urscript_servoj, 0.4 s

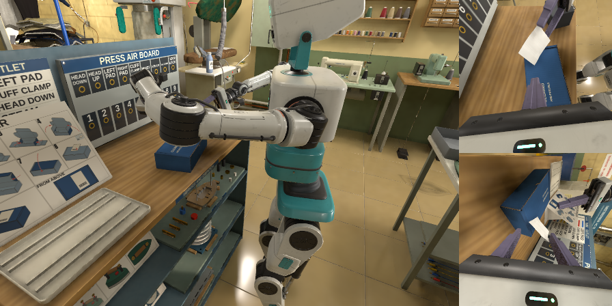R joints 72 87 -87 134 -103 14 91, 457 -172 118, 62 67 -40, 27 30 92, 78. L joints 101 34 -94 86 -58 65 -43, 513 23 142, 0 -58 -82, -100 1 0, 0. Torso joints 395. Base. Camera 142 832 525, 14 -86 -49, -98 -18 3
servoj([1.2540, 1.5211, -1.5147, 2.3371, -1.7941, 0.2389, 1.5952]) # right
rq_move(99) # right
servoj([1.7554, 0.5870, -1.6391, 1.5018, -1.0190, 1.1413, -0.7453]) # left
rq_move(255) # left
set_torso([0.395])
set_base([0.000, 0.000, 0.0000])

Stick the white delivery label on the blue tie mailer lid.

servoj([1.2325, 1.4712, -1.5013, 2.3339, -1.9848, 0.2512, 1.7824]) # right
rq_move(179) # right
set_base([0.000, 0.000, -0.0003])
